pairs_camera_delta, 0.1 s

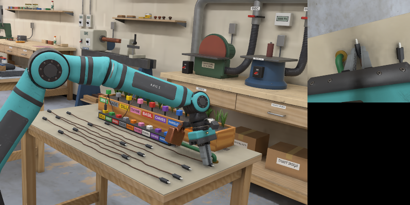R 201 221 1315, 19 98 -4, -72 11 -69, 13. Camera 505, 6 -97 -22

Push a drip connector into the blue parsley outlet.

position x=+1 y=-14 z=-3 rotation rx=+0.2 ry=+0.2 rz=+0.1 grip=-12
